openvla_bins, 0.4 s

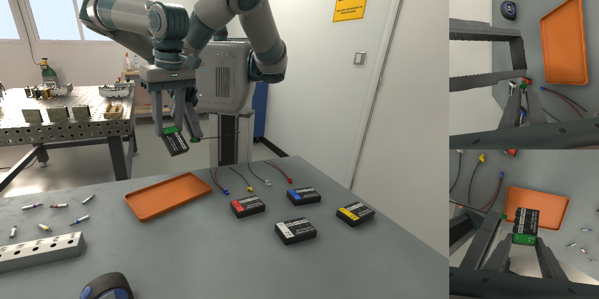R -152 -56 633, -12 85 51, -74 26 -62, 49. L -80 -39 668, 37 84 -40, -42 54 73, 14. Camera 395, 1 -92 -40

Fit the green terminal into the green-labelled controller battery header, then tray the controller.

128 128 128 128 128 128 78 125 129 125 128 128 128 1
